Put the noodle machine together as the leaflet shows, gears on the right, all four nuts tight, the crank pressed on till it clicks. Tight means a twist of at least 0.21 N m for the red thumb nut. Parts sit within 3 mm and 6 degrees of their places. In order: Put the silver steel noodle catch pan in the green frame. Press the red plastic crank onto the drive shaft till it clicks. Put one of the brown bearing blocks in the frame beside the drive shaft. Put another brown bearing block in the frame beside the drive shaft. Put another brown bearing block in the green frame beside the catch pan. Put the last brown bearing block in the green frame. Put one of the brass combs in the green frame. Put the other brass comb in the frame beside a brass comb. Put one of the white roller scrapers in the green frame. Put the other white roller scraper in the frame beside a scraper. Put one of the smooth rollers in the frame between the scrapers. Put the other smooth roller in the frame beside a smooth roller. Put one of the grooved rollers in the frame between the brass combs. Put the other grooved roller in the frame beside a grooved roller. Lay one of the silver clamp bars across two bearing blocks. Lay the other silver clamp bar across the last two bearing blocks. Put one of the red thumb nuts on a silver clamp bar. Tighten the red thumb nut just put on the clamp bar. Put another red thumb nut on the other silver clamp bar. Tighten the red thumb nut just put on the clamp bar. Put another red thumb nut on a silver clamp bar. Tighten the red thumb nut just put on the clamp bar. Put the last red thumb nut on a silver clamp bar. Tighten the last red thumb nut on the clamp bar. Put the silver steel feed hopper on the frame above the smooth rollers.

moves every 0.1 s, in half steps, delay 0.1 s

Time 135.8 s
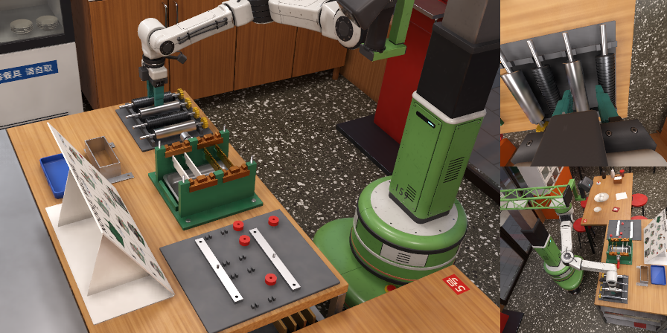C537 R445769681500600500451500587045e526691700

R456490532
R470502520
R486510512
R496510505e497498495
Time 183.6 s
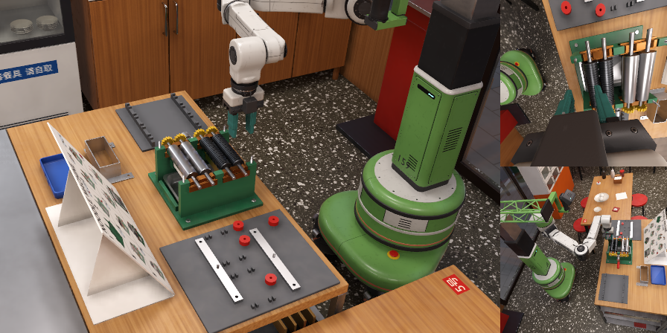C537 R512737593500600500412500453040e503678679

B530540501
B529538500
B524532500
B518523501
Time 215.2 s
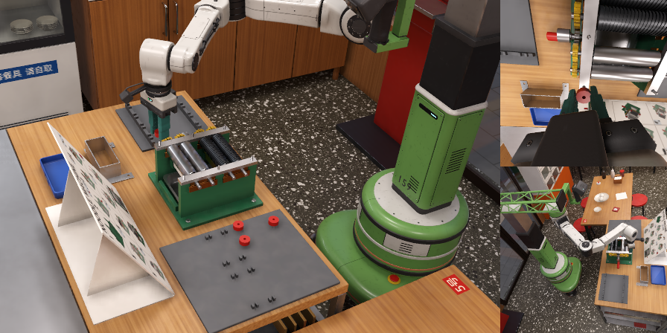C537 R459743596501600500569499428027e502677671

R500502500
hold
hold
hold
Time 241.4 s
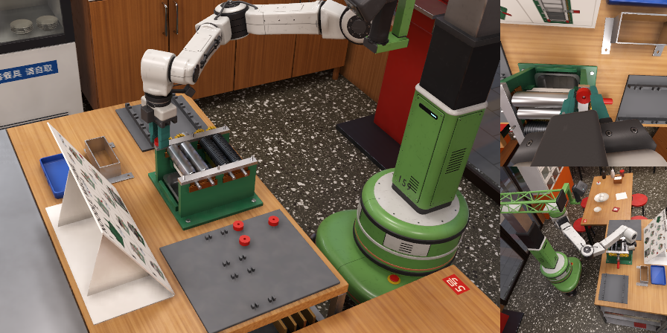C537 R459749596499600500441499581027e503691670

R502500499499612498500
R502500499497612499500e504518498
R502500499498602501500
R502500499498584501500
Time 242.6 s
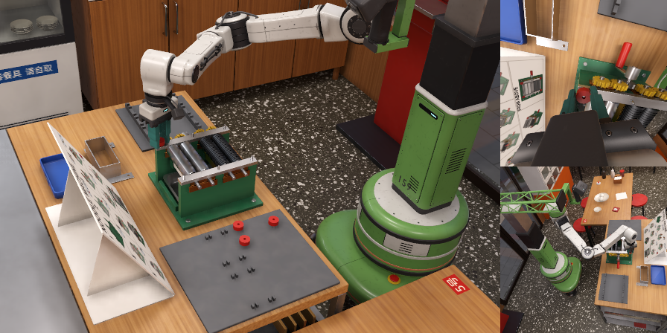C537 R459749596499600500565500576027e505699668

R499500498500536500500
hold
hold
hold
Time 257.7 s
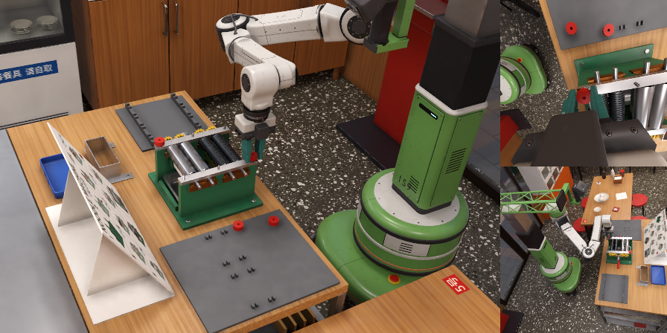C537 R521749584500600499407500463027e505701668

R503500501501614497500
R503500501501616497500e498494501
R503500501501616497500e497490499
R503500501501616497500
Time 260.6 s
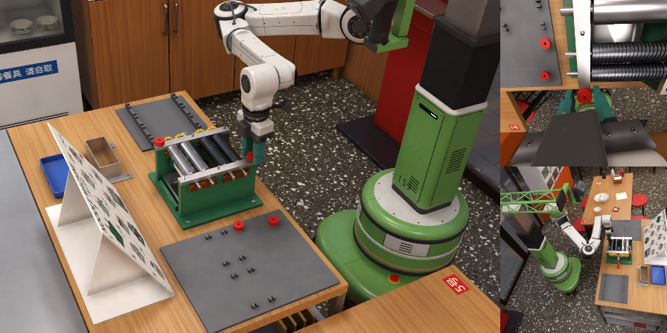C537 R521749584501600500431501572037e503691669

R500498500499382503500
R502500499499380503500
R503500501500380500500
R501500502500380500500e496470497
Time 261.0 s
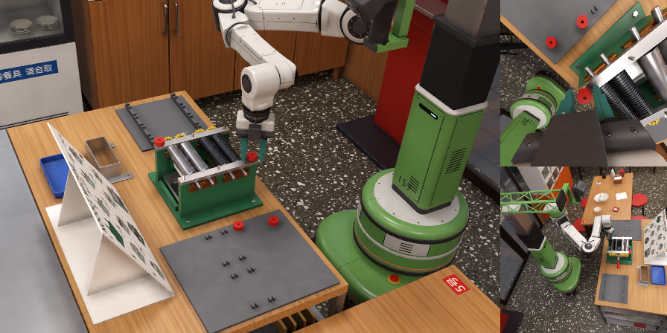C537 R521749584500600499400500494037e502685668

R498498501500380500500
R501498502501380502500
R501500502500380500500e497472495
R500500500498380501500
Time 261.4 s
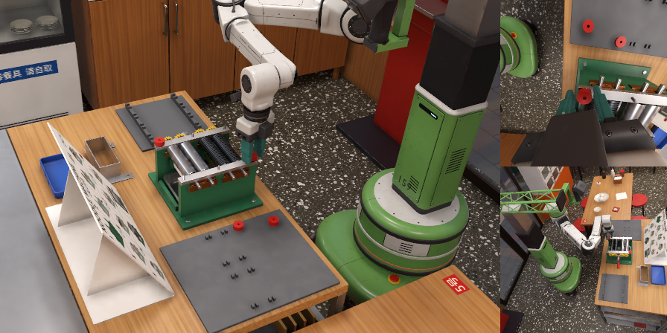C537 R521749584500600500440500420037e501679667

R498498501498380501500
R500498500500380500500e496472493
R500498500501380502500
R500500500498382501500e500474496
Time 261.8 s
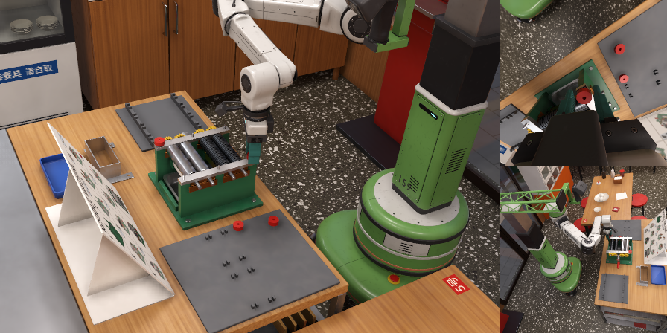C537 R521749584500600500523500403037e500674667

R499500503498382501500
R498500501500380500500
R500498500500380500500e500472491
R499498498500380500500
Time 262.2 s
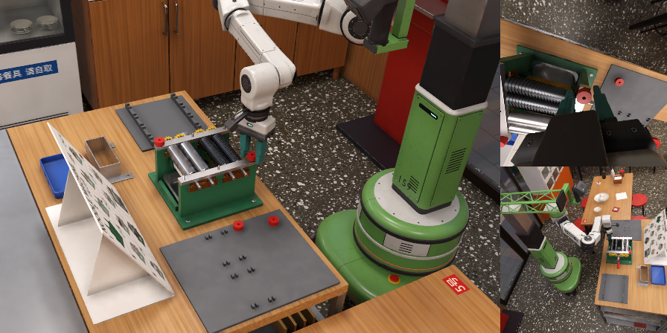C537 R521749584500600500589500455037e500669666

R500498500498388501500
R500500500498428501500
R500500500500472500500
hold
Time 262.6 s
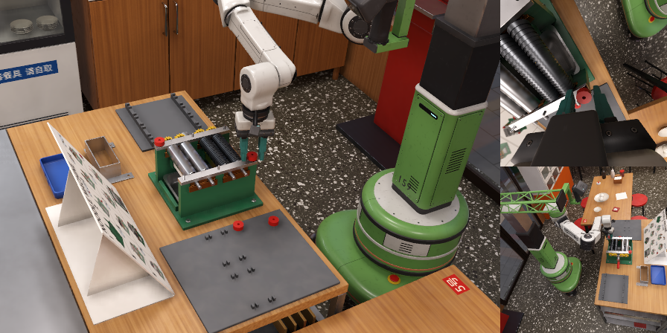C537 R521749584500600499599500517037e500664665

hold
hold
R500500500500500500483
hold
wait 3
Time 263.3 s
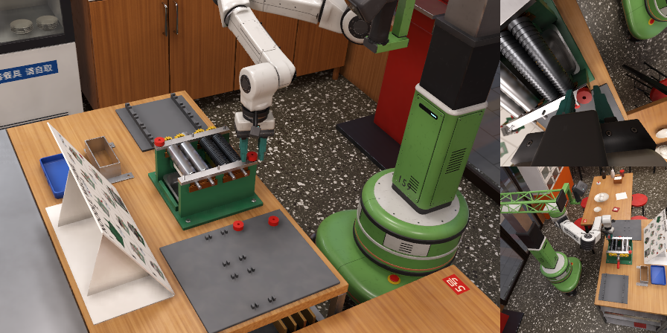C537 R521749584500600500598500518037e500664664

R500498500
hold
hold
R500498500500526500500
R501498502500572500500e500508504
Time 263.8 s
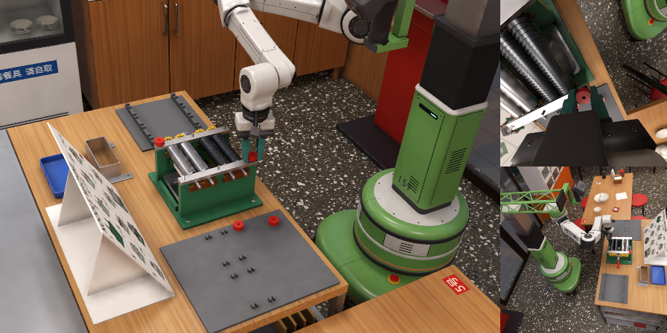C537 R521749584501600500598500518027e500665664

R501498502500606500500
R501498502500618500500
R503498501500618500500e500520504
R503498501502618499500
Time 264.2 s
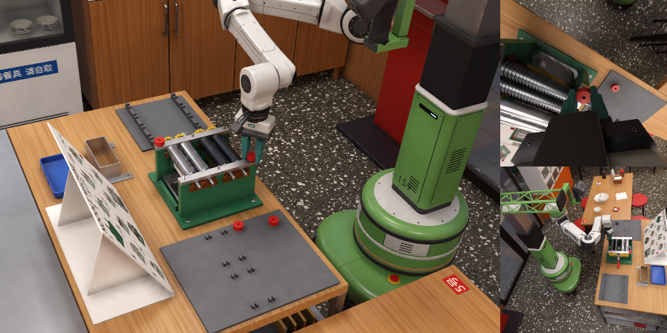C537 R521749584500600499589500454027e500668665

R503498501501618497500
R503498501499620498500
R503498501500620500500e501520506
R503498501499618498500
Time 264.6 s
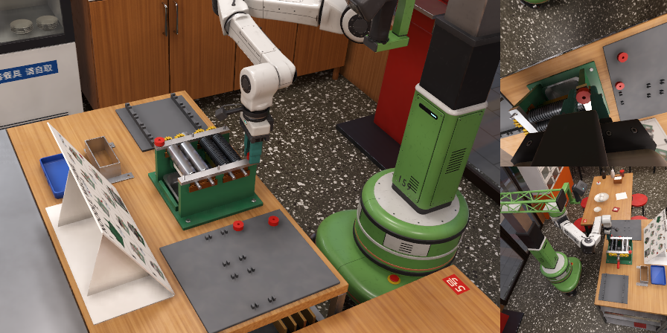C537 R521749584500600500523500403027e500673667

R504498500499618498500
R504498500499618498500
R504498498499618498500e503524501
R504498498501618497500
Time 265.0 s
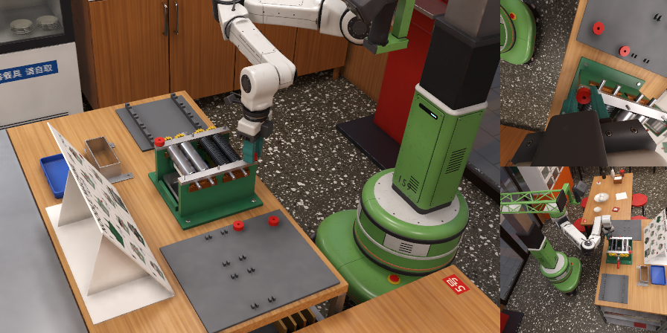C537 R521749584500600499441499419027e501679668

R504498498501618497500
R504498498499620498500
R502498499499620498500e505526504
R502498499499618498500
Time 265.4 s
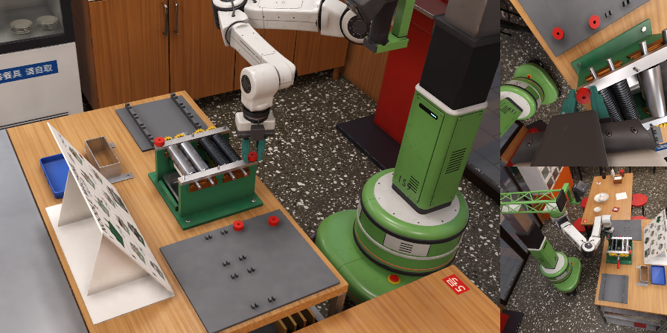C537 R521749584500600500400500492027e502685668

R501498497499618498500
R501498497499618498500
R501498497499618498500e506530504
R501500497499618498500
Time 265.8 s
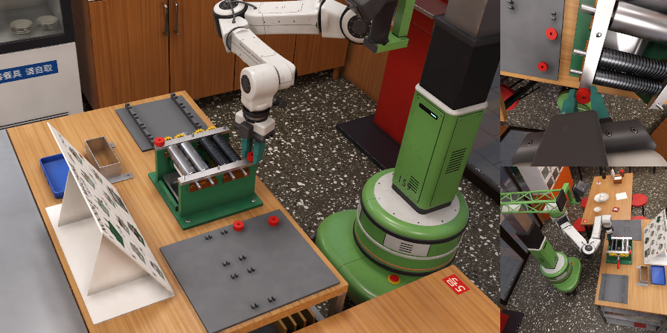C537 R521749584500600500429500571027e503691668

R501500497497620499500
R499498498498620501500e509532500
R500498500500618500500
R500500500500618500500
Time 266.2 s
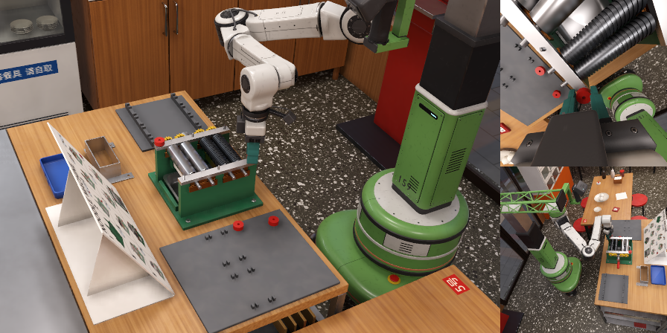C537 R521749584500600500508500600027e504697669

R500500500500594500500e508526498
R500498500500548500500
hold
hold
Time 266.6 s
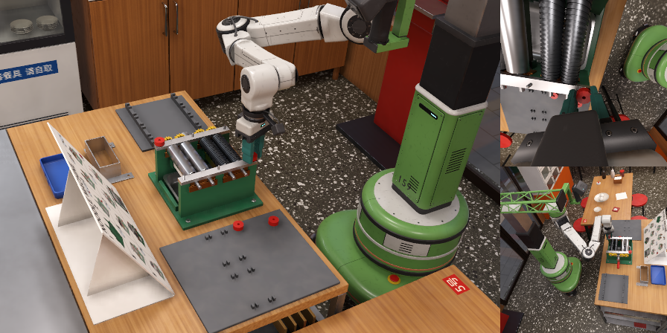C537 R521749584500600500565500576027e506702668

R500498500500500500515
R500498500500500500509
hold
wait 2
R500500500
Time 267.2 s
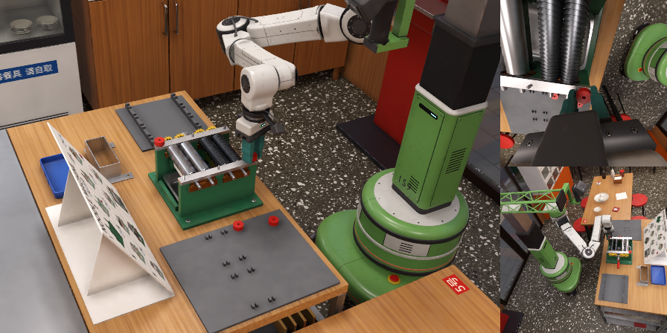C537 R521749584500600500566500575028e506702668

R500500500500492500500
R502500499500452500500
R502500499500408500500
R502500499498386501500e490464503
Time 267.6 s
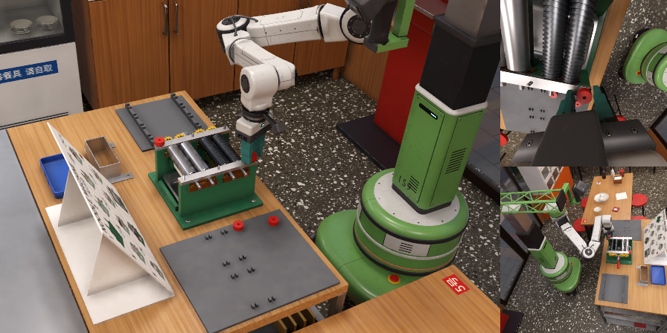C537 R521749584500600500555500584036e506702668

R500498500498382501500
R500498500500382500500
R502500499500382500500
R502500499500380500500e492466497
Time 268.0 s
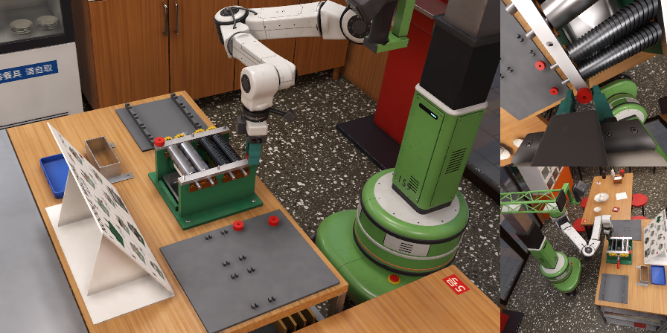C537 R521749584500600499485501599036e504695669

R501498502500380500500
R500498500500382500500
R500498500500382500500e494468496
R500500500498382501500
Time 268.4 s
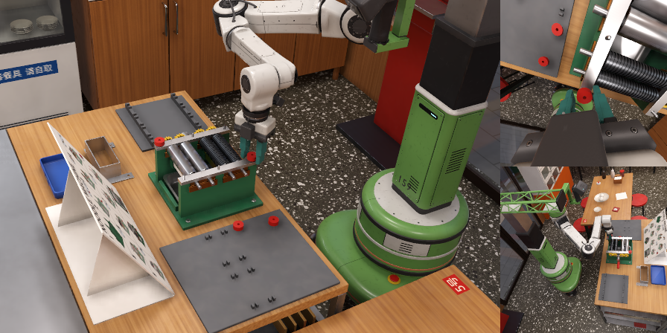C537 R521749584500600500410501543036e502688668

R501500502498382501500
R501500502501382502500e495466494
R501498502501380502500
R501498502500380500500
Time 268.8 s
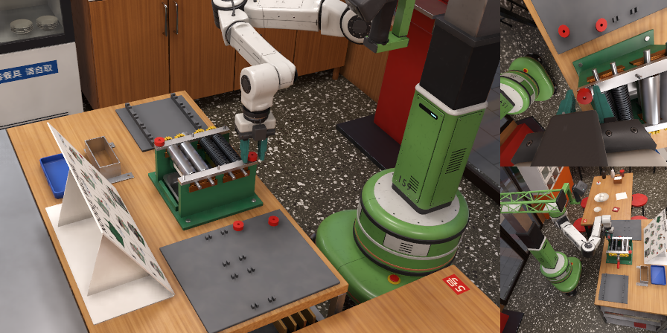C537 R521749584500600500408500460036e501682668

R501500502500382500500
R500498500498382501500e498472496
R500498500498382501500
R500498500498382501500
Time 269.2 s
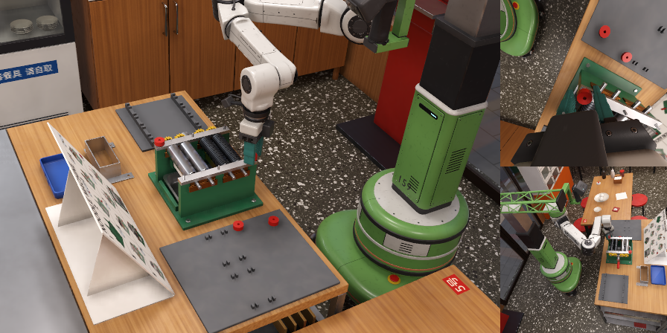C537 R521749584500600500471500404036e501676667

R500500500500382500500e497470495
R498500501501380502500
R498500501501380502500
R500500500500382500500
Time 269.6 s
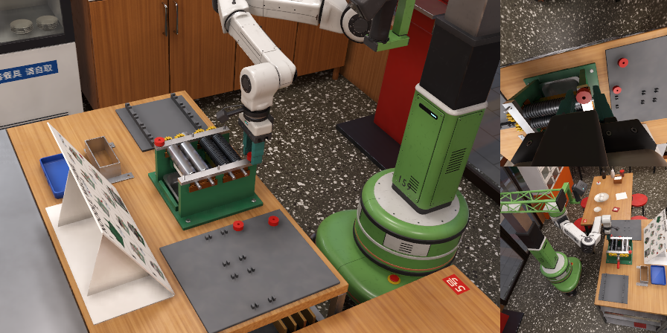C537 R521749584500600500554500416036e500670666

R499498498498382501500
R500498500498382501500
R500498500500390500500
R500500500500428500500
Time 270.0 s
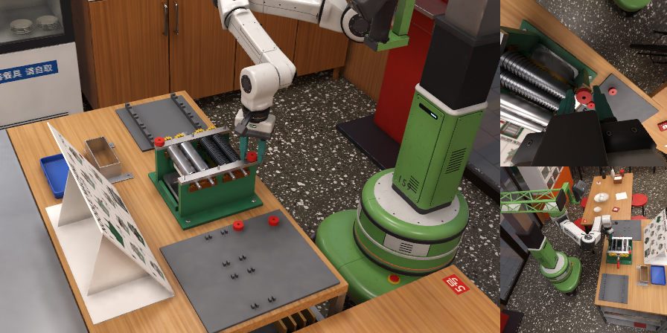C537 R521749584500600499599500486036e500666665

R500500500
R500498500500496500500
R500498500
hold
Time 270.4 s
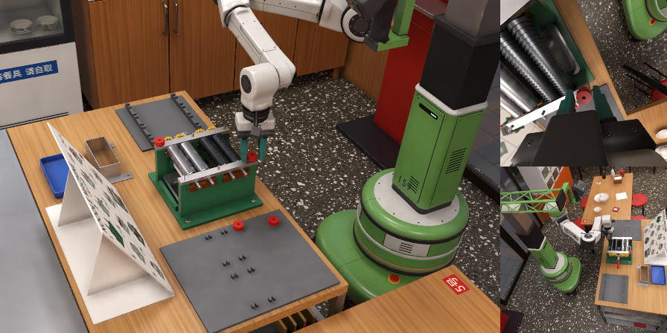C537 R521749584500600499598500518036e500664664

R500500500500500500483
hold
hold
hold
hold
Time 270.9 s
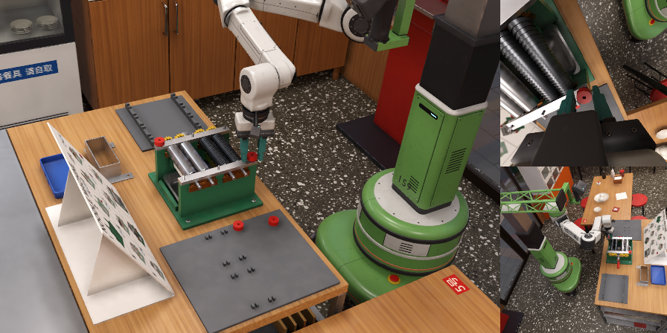C537 R521749584500600500598500518029e500664664

hold
R500500500500526500500
R500500500500572500500
R501500502500606500500
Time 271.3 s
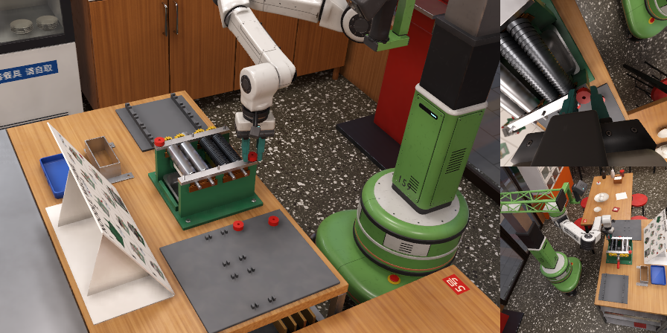C537 R521749584500600500599500512027e500665664

R501500502500616500500e500522509
R503500501499618498500
R503500501499618498500
R503500501499618498500
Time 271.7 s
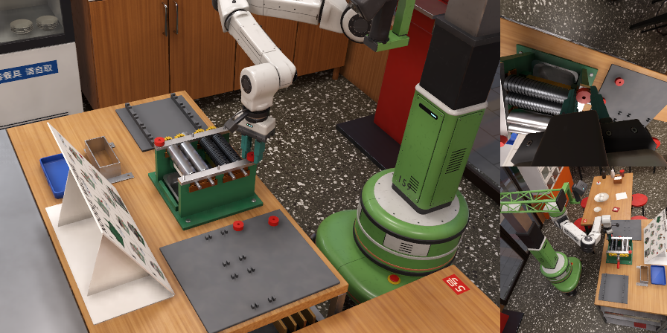C537 R521749584500600500584500445027e500670666

R503500501499620498500e502522508
R503500501501620497500
R503500501501618497500
R504500500499618498500
